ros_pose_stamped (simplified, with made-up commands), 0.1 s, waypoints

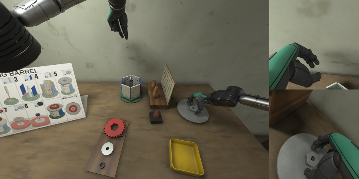R 494 -339 34, 0 0 -100, 100 6 0, 52, tips 15 13 124, 24 80 126, 6 81 125, -10 40 66, -22 39 60. L 694 49 368, 14 -21 -97, -89 -46 -3, 18, tips 15 -30 125, 24 -63 125, 6 -63 126, -10 -41 66, -21 -39 59. Base. Head 0 36. Camera 125 0 495, 76 0 -66, 0 -100 0
right_pose: {position: {x: 0.4936, y: -0.3390, z: 0.0345}, orientation: {x: 0.684, y: 0.729, z: -0.002, w: 0.000}}
right_gripper: {position: 0.0519}
right_thumb: {thumb_x: 0.0150, thumb_y: 0.0133, thumb_z: 0.1242}
right_index: {index_x: 0.0239, index_y: 0.0800, index_z: 0.1257}
right_middle: {middle_x: 0.0061, middle_y: 0.0805, middle_z: 0.1255}
right_ring: {ring_x: -0.0101, ring_y: 0.0400, ring_z: 0.0661}
right_little: {little_x: -0.0215, little_y: 0.0393, little_z: 0.0595}
left_pose: {position: {x: 0.6942, y: 0.0487, z: 0.3675}, orientation: {x: 0.846, y: -0.518, z: 0.116, w: 0.054}}
left_gripper: {position: 0.0175}
left_thumb: {thumb_x: 0.0146, thumb_y: -0.0303, thumb_z: 0.1247}
left_index: {index_x: 0.0238, index_y: -0.0628, index_z: 0.1253}
left_middle: {middle_x: 0.0059, middle_y: -0.0629, middle_z: 0.1258}
left_ring: {ring_x: -0.0096, ring_y: -0.0407, ring_z: 0.0663}
left_little: {little_x: -0.0212, little_y: -0.0387, little_z: 0.0593}
base: {forward: 0.0000, left: 0.0000, turn_left: 0.000}
head: {pan: -0.001, tilt: 0.628}

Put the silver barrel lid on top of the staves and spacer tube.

right_pose: {position: {x: 0.4939, y: -0.3386, z: 0.0342}, orientation: {x: 0.682, y: 0.732, z: -0.004, w: 0.005}}
right_gripper: {position: 0.0412}
right_thumb: {thumb_x: 0.0150, thumb_y: 0.0193, thumb_z: 0.1242}
right_index: {index_x: 0.0239, index_y: 0.0747, index_z: 0.1257}
right_middle: {middle_x: 0.0061, middle_y: 0.0752, middle_z: 0.1255}
right_ring: {ring_x: -0.0102, ring_y: 0.0404, ring_z: 0.0660}
right_little: {little_x: -0.0208, little_y: 0.0394, little_z: 0.0591}
left_pose: {position: {x: 0.6946, y: 0.0490, z: 0.3680}, orientation: {x: 0.846, y: -0.518, z: 0.116, w: 0.054}}
left_gripper: {position: 0.0180}
left_thumb: {thumb_x: 0.0146, thumb_y: -0.0300, thumb_z: 0.1247}
left_index: {index_x: 0.0238, index_y: -0.0624, index_z: 0.1253}
left_ring: {ring_x: -0.0096, ring_y: -0.0407, ring_z: 0.0664}
left_little: {little_x: -0.0207, little_y: -0.0389, little_z: 0.0589}
base: {forward: 0.0000, left: -0.0006, turn_left: 0.000}
head: {pan: -0.003, tilt: 0.622}
